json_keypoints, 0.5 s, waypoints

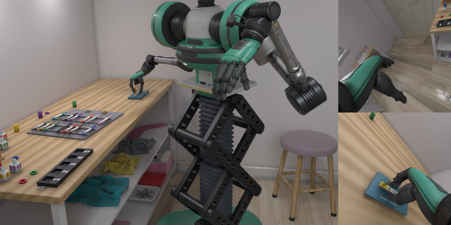R -116 -752 39, -8 -11 -99, 60 -80 4, 19, tips 15 30 125, 24 63 126, 6 64 126, -10 42 57, -22 41 51. L 321 404 333, 0 0 -100, -100 0 0, 96, tips 15 12 123, 21 -106 124, 4 -106 125, -13 -107 122, -28 -104 102. Base. Camera 1012 1027 576, -58 -75 -31, -79 62 -4
{"right": {"points": [-106.3, -738.1, 158.1, -128.1, -736.1, 38.5, -104.6, -767.0, 40.0], "thumb": [14.8, 29.6, 125.0], "index": [23.9, 63.0, 125.8], "middle": [6.3, 63.9, 125.7], "ring": [-9.9, 41.8, 56.6], "little": [-22.0, 41.1, 51.2]}, "left": {"points": [321.6, 404.3, 453.0, 263.4, 404.1, 333.1, 379.4, 404.0, 332.9], "thumb": [15.0, 12.0, 123.1], "index": [21.1, -105.7, 124.2], "middle": [4.0, -106.2, 125.3], "ring": [-12.6, -106.9, 121.5], "little": [-28.2, -104.4, 102.2]}, "base": [0.0, 0.0, 0.000]}

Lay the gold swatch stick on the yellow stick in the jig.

{"right": {"points": [-99.3, -735.8, 203.8, -120.4, -734.6, 84.2, -98.3, -763.9, 85.7], "thumb": [14.8, 30.7, 124.0], "index": [23.9, 62.9, 125.8], "middle": [6.3, 62.7, 125.2], "ring": [-9.9, 40.1, 63.6], "little": [-20.4, 38.6, 57.8]}, "left": {"points": [321.9, 404.4, 452.9, 263.6, 404.2, 333.0, 379.6, 404.1, 332.8]}, "base": [0.2, 0.0, 0.000]}
